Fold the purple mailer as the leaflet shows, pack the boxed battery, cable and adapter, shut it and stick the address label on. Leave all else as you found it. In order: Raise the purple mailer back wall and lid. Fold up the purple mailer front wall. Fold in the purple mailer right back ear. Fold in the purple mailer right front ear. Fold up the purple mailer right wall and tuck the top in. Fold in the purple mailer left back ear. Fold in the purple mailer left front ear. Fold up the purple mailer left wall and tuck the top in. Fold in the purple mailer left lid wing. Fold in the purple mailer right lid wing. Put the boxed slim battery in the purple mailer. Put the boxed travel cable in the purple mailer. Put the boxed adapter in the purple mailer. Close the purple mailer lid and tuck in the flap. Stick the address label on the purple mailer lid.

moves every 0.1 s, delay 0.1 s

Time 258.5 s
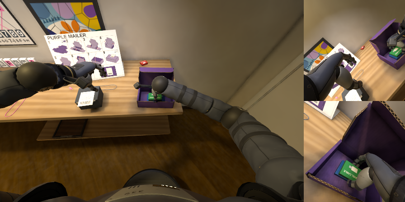C552 R506630360500600500503500600046t515516624i524577625m506578625r490543556l478542551e578594301 L442585342508595530475531408061t515491625i524416625m506415625r490460566l479461560e365552259 E500552

Rt501515498i499490499m500493499
Rt500505500i500497500m500498500
Rt500499500i500501500m500501500
R500501500t500498500i500502500m500502500
Rt500497500i500503500m500503500
Rt500497500i500504500m500504500
Ri500503500m500503500
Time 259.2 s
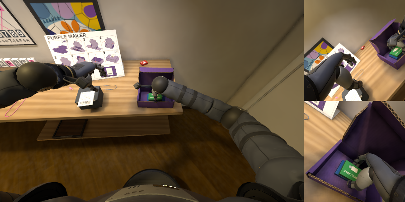C552 R506631360500600500503500600054t515512624i524581626m506581626r490543556l478542551e578594301 L442585342508595530475531408061t515491625i524416625m506415625r490460566l479461560e365552259 E500552

Rr500499502l500500502
R500499500l501498504
R500498500l501498504
R500496500r500500502
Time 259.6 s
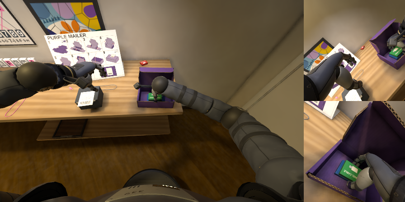C552 R506631360500600500503500600056t515511624i524582626m506582626r490542558l478541553e578594301 L442585342508595530475531408061t515491625i524416625m506415625r490460566l479461560e365552259 E500552

R500490500r500500502e502493504
R500483500
R501477498r500498503l500500502
R500475493r500499504
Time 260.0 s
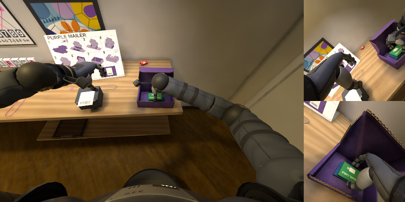C552 R506625360500600500503500600057t515511624i524582626m506583626r490542560l478540555e578591302 L442585342508595530475531408061t515491625i524416625m506415625r490460566l479461560e365552259 E500552

R500479483r500499505
R500485473l500500502
R499491463
R499495456r500500501e505506494
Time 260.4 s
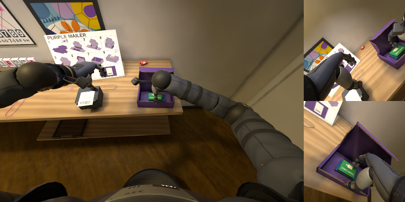C552 R505617349500600500503500600057t515511624i524582626m506583626r490540565l478540558e580591302 L442584342508595530475531408061t515491625i524416625m506415625r490460566l479461560e365552259 E500552

R500498455r500500501e505506494
R503496459500499500500l501499501e506506494
R514491471502497500500e516501493
R526484485504496500500e529494491
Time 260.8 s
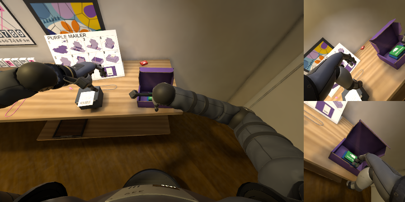C552 R506615333499600502501498600057t515511624i524582626m506583626r490540566l478540559e582593300 L442585342508595530475531408061t515491625i524416625m506415625r490460566l479461560e365552259 E500552

R538478498506494500500e541486487
R544474507507493501500e550481481
R547472510507493501500
R547472511508493501500
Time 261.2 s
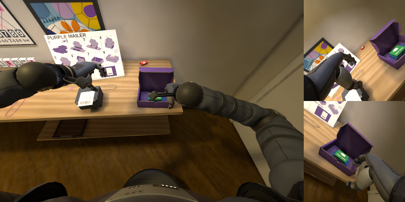C552 R523605334498599511493489599057t515511624i524582626m506583626r490540566l479539559e599587294 L442585342508595530475531408061t515491625i524416625m506415625r490460566l479461560e365552259 E500552

R547472510508492501500
R547472510508493501500
R546473510508493501500
R544474510507493501500
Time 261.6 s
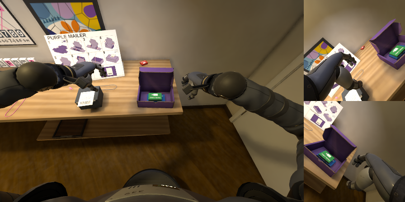C552 R543593339495597523482477596057t515511624i524582626m506583626r490540566l479539559e620577279 L442585342508595530475531408061t515491625i524416625m506415625r490460566l479461560e365552259 E500552

R535479508506495501500
R524486506504496501500
R512493503502498500500
R504497501
